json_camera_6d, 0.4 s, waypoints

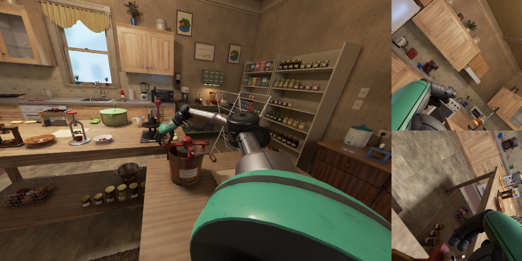R -174 64 736, -22 73 65, -91 8 -40, 33, tips 15 22 125, 24 70 126, 6 71 125, -10 40 66, -21 39 59. L -566 120 -25, -44 -43 79, 83 13 54, 96, tips 15 12 123, 21 -106 124, 4 -106 125, -13 -107 122, -28 -104 102. Base. Head -60 18. Camera 1387, 7 -93 -35
{"right": {"position": [-0.174, 0.064, 0.736], "rotation": [0.344, 0.679, -0.649, -0.913, 0.081, -0.400], "gripper": 0.033, "thumb": [0.015, 0.022, 0.125], "index": [0.024, 0.070, 0.126], "middle": [0.006, 0.071, 0.125], "ring": [-0.010, 0.040, 0.066], "little": [-0.021, 0.039, 0.059]}, "left": {"position": [-0.566, 0.120, -0.025], "rotation": [0.330, -0.896, -0.298, 0.833, 0.128, 0.538], "gripper": 0.096, "thumb": [0.015, 0.012, 0.123], "index": [0.021, -0.106, 0.124], "middle": [0.004, -0.106, 0.125], "ring": [-0.013, -0.107, 0.122], "little": [-0.028, -0.104, 0.102]}, "base": [0.000, 0.000, 0.000], "head": [-1.048, 0.320]}

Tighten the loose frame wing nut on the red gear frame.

{"right": {"position": [-0.176, 0.064, 0.736], "rotation": [-0.031, 0.620, -0.784, -0.997, -0.078, -0.021], "gripper": 0.003, "thumb": [0.015, 0.032, 0.124], "index": [0.024, 0.059, 0.126], "middle": [0.006, 0.063, 0.125], "ring": [-0.010, 0.041, 0.066], "little": [-0.022, 0.039, 0.059]}, "left": {"position": [-0.566, 0.120, -0.025], "rotation": [0.330, -0.896, -0.297, 0.833, 0.128, 0.538], "gripper": 0.096, "thumb": [0.015, 0.012, 0.123], "index": [0.021, -0.106, 0.124], "middle": [0.004, -0.106, 0.125], "ring": [-0.013, -0.107, 0.122], "little": [-0.028, -0.104, 0.102]}, "base": [0.000, 0.000, 0.000], "head": [-1.046, 0.320]}
